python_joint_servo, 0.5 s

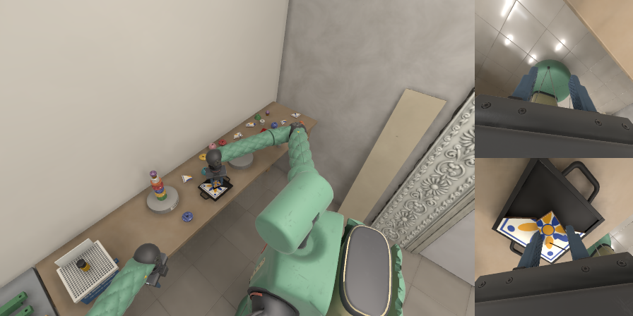R joints 53 75 -59 131 80 -92 108, 552 -381 57, 0 0 -100, -82 -58 0, 40. L joints 107 52 -114 138 -91 75 -87, 518 173 96, 0 0 -100, 18 -98 0, 52. Torso joints 612. Base. Camera 88 359 1139, 29 -64 -71, -91 -41 -1
right.servo_j([0.933, 1.312, -1.031, 2.287, 1.396, -1.610, 1.883])
right.gripper.move(0.040)
left.servo_j([1.870, 0.914, -1.987, 2.402, -1.585, 1.314, -1.512])
left.gripper.move(0.052)
torso.move(0.612)
base.move(0.000, 0.000, 0.000)

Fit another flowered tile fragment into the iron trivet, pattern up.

right.servo_j([0.945, 1.307, -1.071, 2.279, 1.377, -1.588, 1.885])
right.gripper.move(0.035)
